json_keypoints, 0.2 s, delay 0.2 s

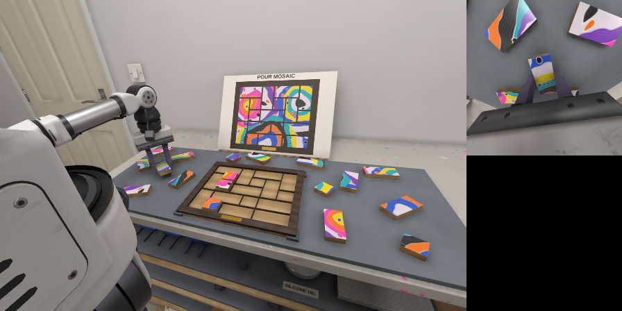R 678 280 48, 0 -1 -100, -79 61 0, 37. Base. Camera 194 -193 389, 81 35 -47, 35 -93 -9
{"arm": {"points": [678.6, 280.6, 168.2, 701.1, 262.3, 48.3, 655.6, 297.4, 48.2]}, "base": [0.0, 0.0, 0.000]}

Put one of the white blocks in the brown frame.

{"arm": {"points": [660.3, 222.1, 191.4, 680.5, 209.0, 71.4, 640.1, 234.2, 71.3]}, "base": [-0.1, -0.1, 0.000]}
